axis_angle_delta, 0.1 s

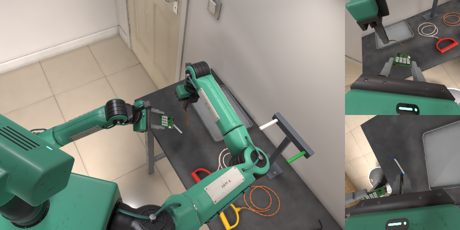R 656 -246 146, -4 14 -99, 54 -83 -14, 7. L 549 -168 161, 39 -68 -63, -92 -24 -31, 49. Camera -52 -297 1159, 54 8 -84, 21 -98 5

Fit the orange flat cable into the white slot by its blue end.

right position: -4.0 0.6 3.3; rotation: 0.89 0.42 -0.20 7.7; gripper: 0.0
left position: 0.0 0.0 0.0; gripper: 3.9
